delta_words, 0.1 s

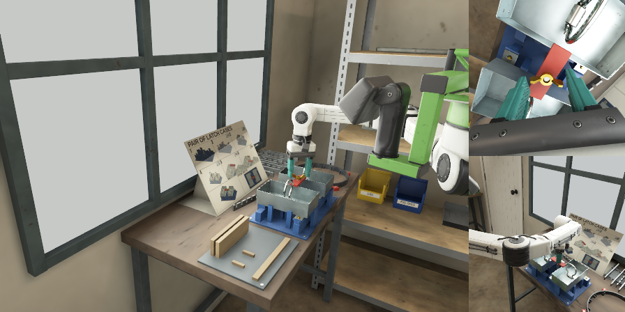R 255 487 1165, 0 100 0, -99 0 -14, 55. Base. Camera 630, 1 34 94, 100 -2 0

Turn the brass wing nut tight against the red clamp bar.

R right 0 ccw 28 close 27 B500500500
